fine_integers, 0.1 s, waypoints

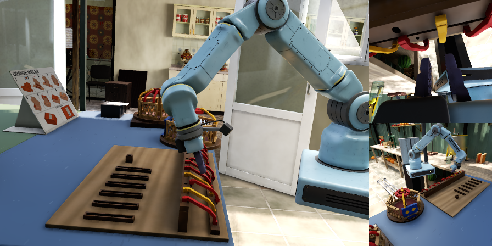R 418 331 107, -36 -13 -92, 34 -94 0, 20. Base. Camera 188 1093 393, 35 -91 -21, -93 -37 7
41829,33073,10667,29712,5217,-5868,1979,0,0,0

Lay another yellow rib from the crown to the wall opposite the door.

42628,31990,8620,29714,5201,-5873,1979,-15,-7,-6
